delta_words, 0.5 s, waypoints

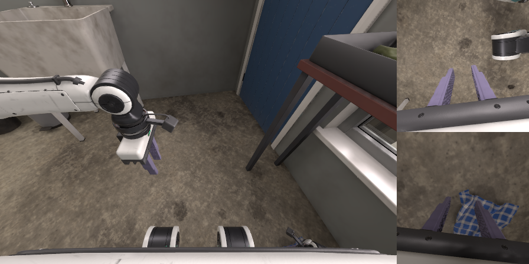R 434 897 -20, -1 100 0, 90 1 43, 56. L -138 385 202, 0 100 0, 0 0 -100, 40. Base. Head 0 49. Camera 977, 0 75 66, 100 0 0

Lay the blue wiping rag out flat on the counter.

R right 10 down 65 near 1 tipaway 0 L right 0 B500500500
